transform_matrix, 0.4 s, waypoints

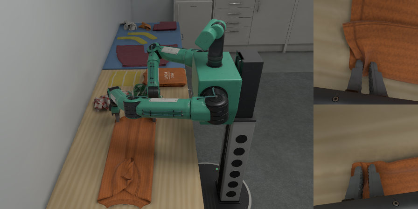R 378 -164 796, 1 0 -100, 1 100 0, 10. L 618 -167 797, 0 -1 -100, 0 100 -1, 11. Base. Camera 300 1269 1896, 3 -82 -57, -100 -2 -3
right matrix: -1.000 0.013 0.006 0.378 0.013 1.000 0.004 -0.164 -0.006 0.004 -1.000 0.796; gripper: 0.010
left matrix: -1.000 -0.002 0.002 0.618 -0.002 1.000 -0.009 -0.167 -0.002 -0.009 -1.000 0.797; gripper: 0.011
base: 0.000 0.000 0.000

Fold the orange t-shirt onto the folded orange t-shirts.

right matrix: -1.000 0.004 0.006 0.378 0.004 1.000 0.003 -0.158 -0.006 0.003 -1.000 0.794; gripper: 0.005
left matrix: -1.000 -0.002 0.002 0.618 -0.002 1.000 -0.008 -0.160 -0.002 -0.008 -1.000 0.794; gripper: 0.005
